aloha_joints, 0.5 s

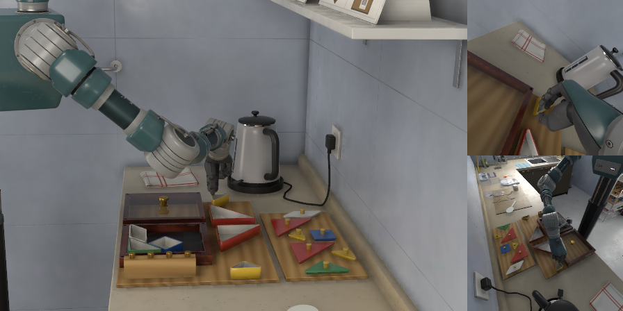R joints 47 16 -68 76 62 -49 -21, 539 114 72, 1 3 -100, 36 93 3, 13, tips 15 33 124, 23 61 126, 6 61 126, -10 40 66, -21 39 60. Torso joints 817. Base. Camera -150 -1790 744, 35 90 -27, 93 -36 2
[0.825, 0.277, -1.193, 1.328, 1.074, -0.863, -0.359, 0.14, 0.015, 0.033, 0.124, 0.023, 0.061, 0.126, 0.006, 0.061, 0.126, -0.010, 0.040, 0.066, -0.021, 0.039, 0.060, 0.817, 0.000, 0.000, 0.000]

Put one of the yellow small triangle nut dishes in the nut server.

[0.885, 0.089, -1.185, 1.015, 1.221, -0.849, -0.637, 0.14, 0.015, 0.033, 0.124, 0.023, 0.061, 0.126, 0.006, 0.061, 0.126, -0.010, 0.040, 0.066, -0.021, 0.040, 0.059, 0.817, 0.000, 0.000, 0.000]
